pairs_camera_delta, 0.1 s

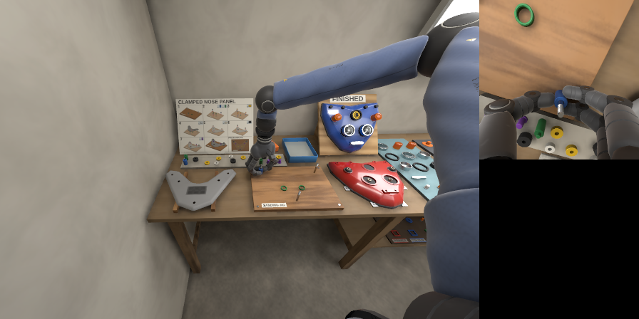R 102 59 822, 0 77 64, -95 20 -24, 7, tips 0 -17 159, 15 15 160, -15 12 160. Base. Camera 599, 0 -77 -64

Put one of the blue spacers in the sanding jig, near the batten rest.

position x=+0 y=+3 z=+2 rotation rx=+0.1 ry=+0.0 rz=+0.1 grip=-7 thumb thumb_x=+0 thumb_y=+3 thumb_z=-1 index index_x=+0 index_y=-4 index_z=-2 middle middle_x=+0 middle_y=-1 middle_z=-1 | base forward=+0 left=+0 turn_left=+0.0
